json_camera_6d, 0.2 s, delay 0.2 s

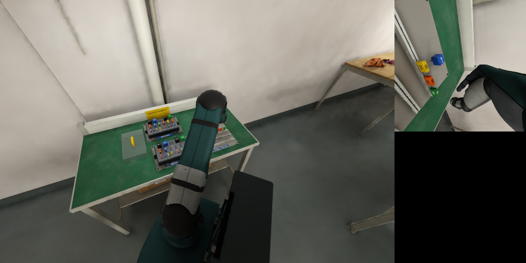R 199 -75 1054, 61 34 71, -38 -66 65, 9, tips 15 30 124, 15 64 125, 7 44 74. Base. Head -68 46. Camera 1618, 0 -69 -72
{"arm": {"position": [0.199, -0.075, 1.054], "rotation": [-0.692, 0.669, 0.270, -0.385, -0.659, 0.647], "gripper": 0.009, "thumb": [0.015, 0.030, 0.124], "index": [0.015, 0.064, 0.125], "middle": [0.007, 0.044, 0.074]}, "base": [0.000, 0.000, 0.000], "head": [-1.184, 0.804]}

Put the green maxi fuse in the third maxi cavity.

{"arm": {"position": [0.203, -0.063, 1.070], "rotation": [-0.692, 0.669, 0.272, -0.383, -0.659, 0.648], "gripper": 0.009, "thumb": [0.015, 0.030, 0.124], "index": [0.015, 0.064, 0.125], "middle": [0.007, 0.044, 0.073]}, "base": [0.000, 0.000, 0.000], "head": [-1.182, 0.804]}
